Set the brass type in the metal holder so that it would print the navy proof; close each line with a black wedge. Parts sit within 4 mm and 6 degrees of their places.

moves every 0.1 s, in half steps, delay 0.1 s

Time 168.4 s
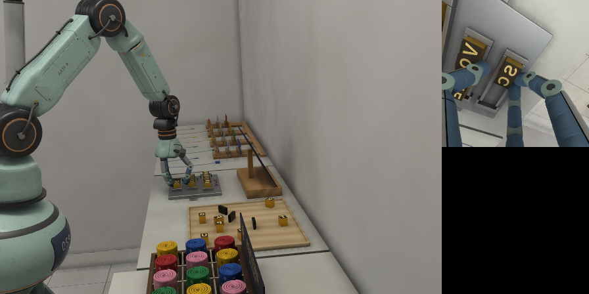C514 R456623615500600500400500492023t500457647i507502647m492503646e425491573

Rt500502501i498503499m501501500
Rt500499500i499503499m501500500
Rt500499499i500501499m501499500
Rt500500499i501499500
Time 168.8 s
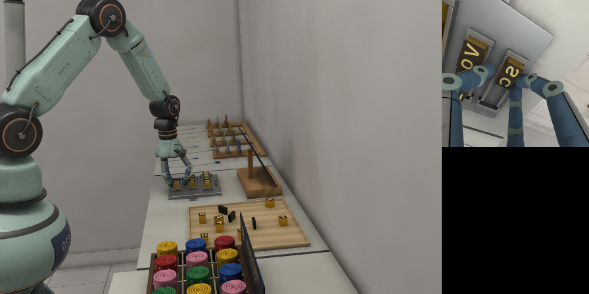C514 R456623615500600500400500492022t500461648i506506646m492505646e425491573

Rm502498500
Rm502497501
R496502499
R494500499m502497500
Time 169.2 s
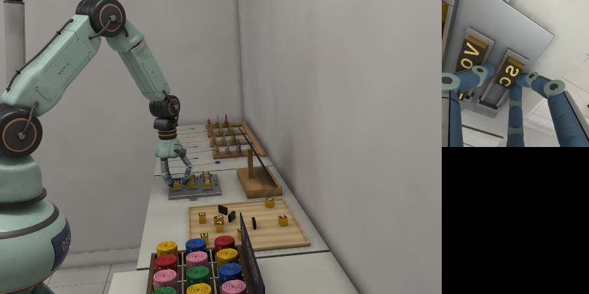C514 R455623615500600500400500492021t500461647i508504647m494503647e424491573

R496492497m501498499
R499480496500506502500m500501498
R507474483500524502500t500501500m499502499
R518476466500544500500
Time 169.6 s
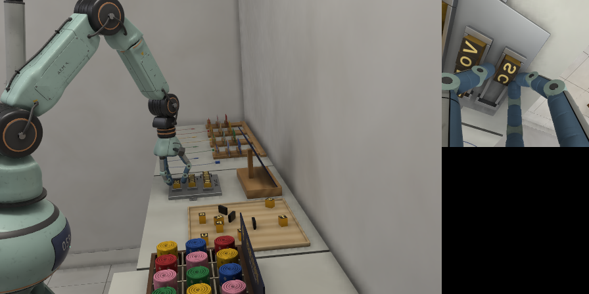C514 R455620614500600500400500496021t500461647i508504647m494502646e423488570

R529488448500566500500
R537496435500586500500
R541500428500596500500
R541500428500596500500
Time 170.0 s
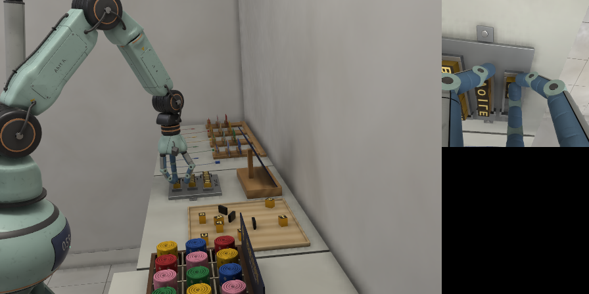C514 R462618602500600500412500548021t500462647i508504647m493504646e426486563

R539500427500598500500
R539500427500598500500
R539500427500596502500
R541500428498596502500
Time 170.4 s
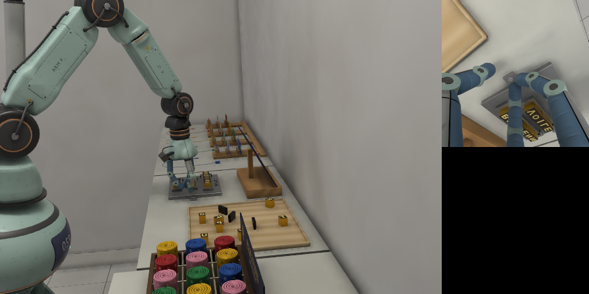C514 R470618586500600501467499594021t500462647i508504647m493504646e430485555

R541500428498596500500
R538500429500596500500
R539500427500596500500
R541500428498596500500
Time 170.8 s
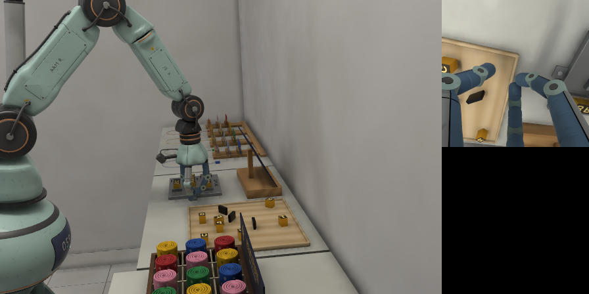C514 R479618571500600501538500592021t500462647i508504647m493504646e433485547

R541500428498596500500
R541500428500598500500
R539500425500598500500
R541500428500596500500
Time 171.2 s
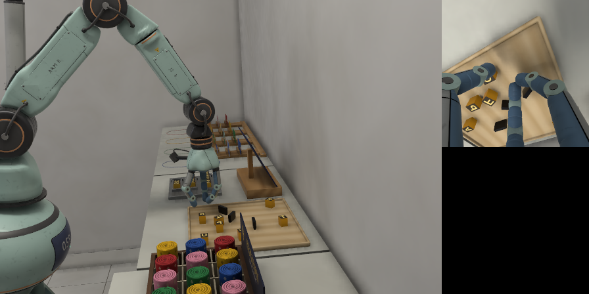C514 R488618555500600501590500544021t500462647i508504647m493504646e437486540

R541500428500598500500
R539500427498596500500
R539500425498598500500
R539500427500596500500
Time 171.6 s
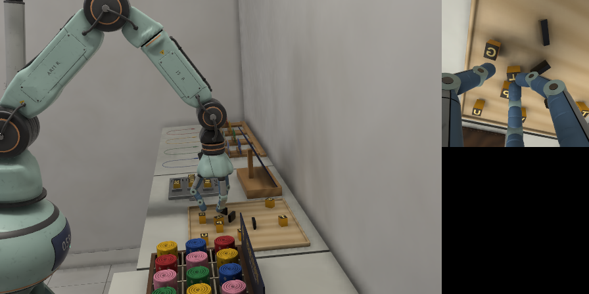C514 R497618537500600500593500464021t500462647i508504647m493504646e441489532

R541500428500598500500
R541502428500598500500
R538502431500592500500
R533504437498584500500
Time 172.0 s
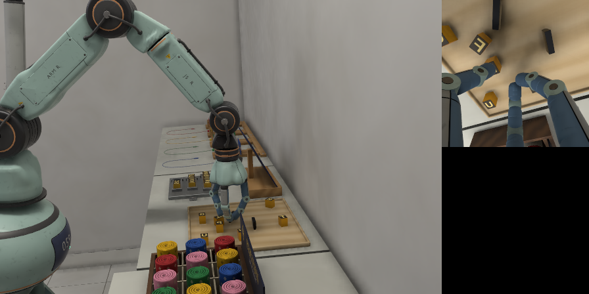C514 R506618522499600501547501412021t500462647i508504647m493504646e445493525

R524508453498562500500
R515510474500536500500
R508506491500514498500
hold
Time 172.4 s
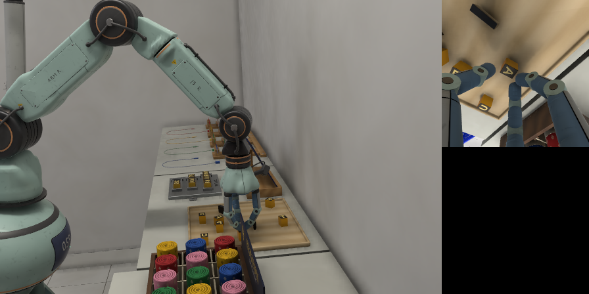C514 R509620515499600501518501402021t500462647i508504647m493504646e447497522

hold
hold
hold
R498508500
R498516500
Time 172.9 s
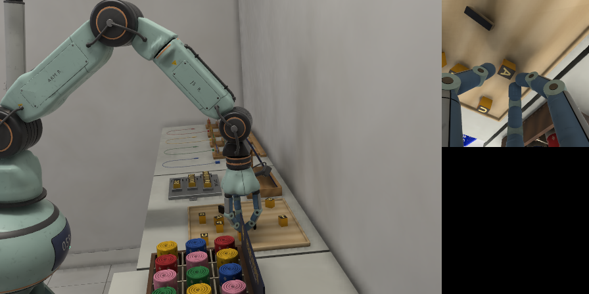C514 R509620515500600500518500402021t500462647i508504647m493504646e447497522

R498520500
R500520500
R500516500
R500510500
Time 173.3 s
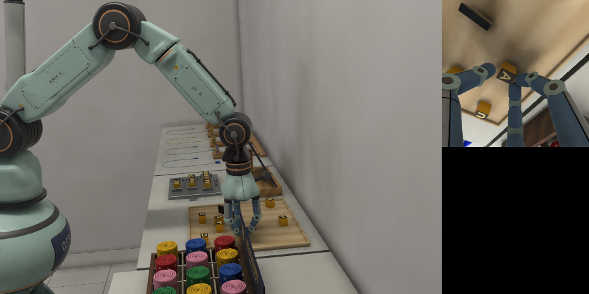C514 R509624515500600500518500402021t500462647i508504647m493504646e449499522

hold
hold
hold
Rt500511499
hold
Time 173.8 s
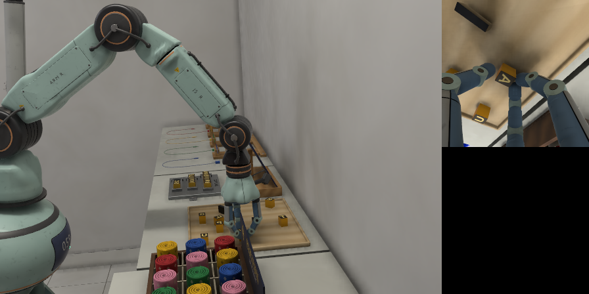C514 R509625515500600500518500402019t500464647i508504647m493504646e449499522

hold
Rt500508499i499499500m501500500
Rt500511499i499498500
Rt500514498i498496500m502498500
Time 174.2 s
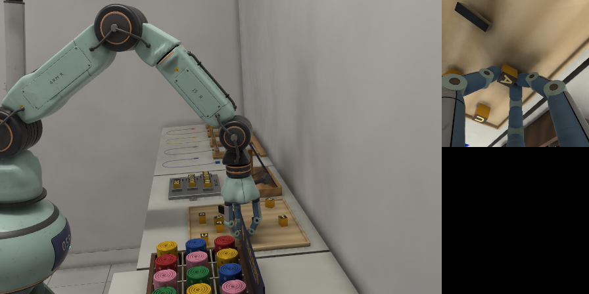C514 R509625515500600500518500402016t500472648i508506647m493506647e449499522

Rt500515497i497494499m502496499
Rt500515495i496492497m502493498
Rt500515493i496489495m502491496
hold
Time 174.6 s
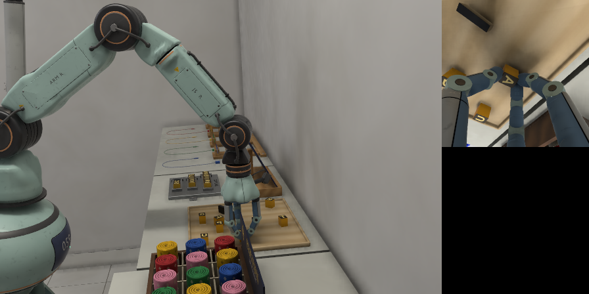C514 R509625515500600501518500402015t500473648i507506648m493506647e449499522

hold
hold
R500490500
R498476502
R494458511500496500500
